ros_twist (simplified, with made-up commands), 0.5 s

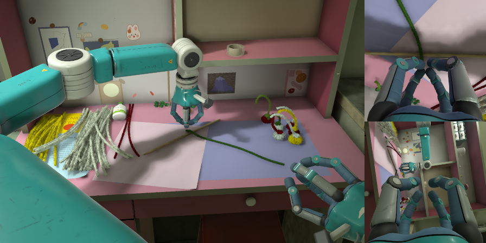R 438 -173 218, 22 97 8, 76 -22 62, 23, tips 0 -20 122, 17 0 121, 0 17 121, -17 0 121. L 651 254 44, 4 5 -100, -81 -59 -7, 10, tips 0 14 120, 10 0 119, 0 -9 119, -10 0 119. Camera -1 -329 582, 63 58 -52, 67 -74 -2

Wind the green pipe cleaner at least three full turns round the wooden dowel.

right_twist: {linear: {x: 0.000, y: -0.001, z: -0.001}, angular: {x: 0.01, y: 0.00, z: 0.00}}
right_gripper: {position: 0.030}
right_thumb: {thumb_x: 0.000, thumb_y: 0.000, thumb_z: 0.000}
right_index: {index_x: 0.000, index_y: 0.000, index_z: 0.000}
right_middle: {middle_x: 0.000, middle_y: 0.000, middle_z: 0.000}
right_ring: {ring_x: 0.000, ring_y: 0.000, ring_z: 0.000}
left_twist: {linear: {x: 0.000, y: 0.000, z: -0.001}, angular: {x: 0.00, y: 0.00, z: 0.00}}
left_gripper: {position: 0.021}
left_thumb: {thumb_x: 0.000, thumb_y: 0.000, thumb_z: 0.002}
left_index: {index_x: 0.000, index_y: 0.000, index_z: 0.001}
left_middle: {middle_x: 0.000, middle_y: 0.000, middle_z: 0.001}
left_ring: {ring_x: 0.000, ring_y: 0.000, ring_z: 0.001}
